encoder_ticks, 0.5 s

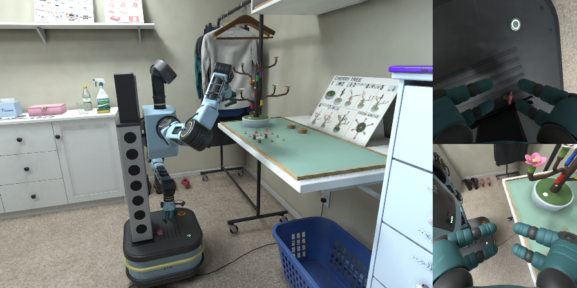R joints 119 81 -67 117 141 -89 72, 323 -198 978, 19 68 -71, 97 -26 0, 21, tips 19 -18 109, 19 19 109, -19 18 109, -19 -19 109. L joints -13 12 -79 93 -8 -71 149, 49 -56 307, -2 -15 -99, -36 -92 15, 32, tips 18 25 109, 19 -24 108, -19 -24 109, -19 24 109. Torso joints 390. Base. Camera -69 -1425 1168, 27 92 -29, 96 -29 -3
3402,2966,1286,3383,3653,1037,2869,21,19,-18,109,19,19,109,-19,18,109,-19,-19,109,1897,2187,1152,3109,1956,1244,3743,32,18,25,109,19,-24,108,-19,-24,109,-19,24,109,390,0,0,2048

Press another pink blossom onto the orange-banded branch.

3402,2967,1286,3384,3653,1038,2869,21,19,-18,109,19,19,109,-19,18,109,-19,-19,109,1860,2133,1132,2961,1871,1305,3814,30,18,23,110,19,-23,109,-19,-23,109,-19,23,109,390,0,0,2048
